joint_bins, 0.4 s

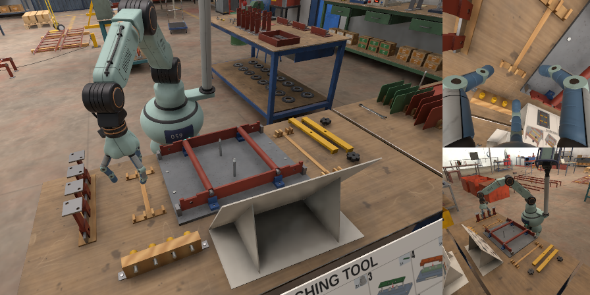R joints 25 33 77 5 65 -118, 513 -235 163, -2 3 -100, -2 100 3, 85, tips 0 -51 147, 44 25 146, -44 25 146. Torso joints 279. Base. Camera 1174 -179 676, -77 27 -58, 36 93 -4

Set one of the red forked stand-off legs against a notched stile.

152 166 59 127 159 107 154 128 128 128 128 128 128 128 128 128 128 128 128 128
